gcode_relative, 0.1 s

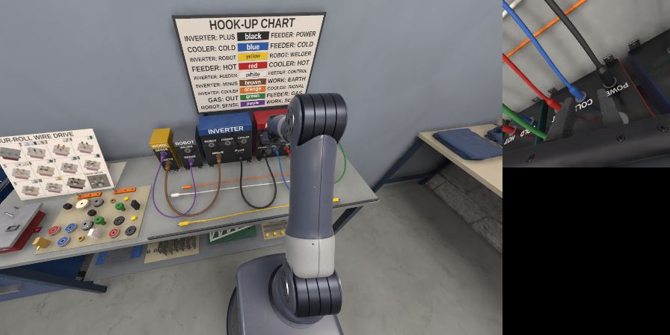R 654 -59 145, 41 -9 -91, 24 97 1, 35. Base. Head -8 48. Camera 20 142 718, 66 -9 -74, -14 -99 0

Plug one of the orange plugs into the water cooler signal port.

G91 G1 X-3.7 Y-9.2 Z7.4 A0.0 B0.0 C-3.9 S34.7
